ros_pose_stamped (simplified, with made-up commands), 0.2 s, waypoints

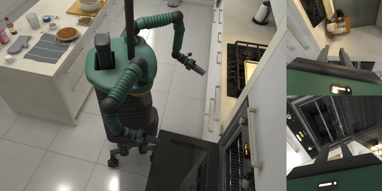R 152 -502 1053, 94 -29 -18, -12 20 -97, 38. L 589 10 1116, 73 -63 -27, -6 -45 89, 36. Base. Camera -23 -1105 2273, 8 63 -77, 99 -12 1
right_pose: {position: {x: 0.1518, y: -0.5018, z: 1.0534}, orientation: {x: -0.405, y: 0.653, z: -0.484, w: 0.420}}
right_gripper: {position: 0.0385}
left_pose: {position: {x: 0.5891, y: 0.0097, z: 1.1161}, orientation: {x: 0.775, y: 0.184, z: 0.355, w: 0.489}}
left_gripper: {position: 0.0364}
base: {forward: 0.0000, left: 0.0000, turn_left: 0.000}

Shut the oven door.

right_pose: {position: {x: 0.1037, y: -0.4941, z: 1.0548}, orientation: {x: -0.439, y: 0.601, z: -0.514, w: 0.426}}
right_gripper: {position: 0.0400}
left_pose: {position: {x: 0.5890, y: 0.0098, z: 1.1164}, orientation: {x: 0.775, y: 0.184, z: 0.355, w: 0.489}}
